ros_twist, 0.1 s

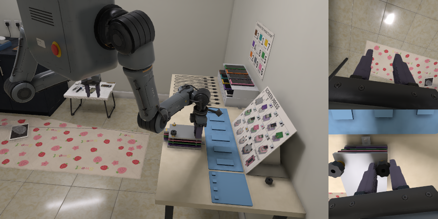R 440 -277 95, 0 0 -100, -70 -71 0, 29. L 244 292 188, 1 -1 -100, -65 76 -2, 44. Base. Camera -447 -761 828, 67 53 -52, 64 -77 3

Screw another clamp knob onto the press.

right_twist: {linear: {x: 0.000, y: 0.000, z: 0.000}, angular: {x: 0.00, y: 0.00, z: 0.00}}
right_gripper: {position: 0.044}
left_twist: {linear: {x: 0.000, y: 0.000, z: 0.000}, angular: {x: 0.00, y: 0.00, z: 0.00}}
left_gripper: {position: 0.044}
cmd_vel: {linear: {x: 0.000, y: 0.000}, angular: {z: 0.00}}
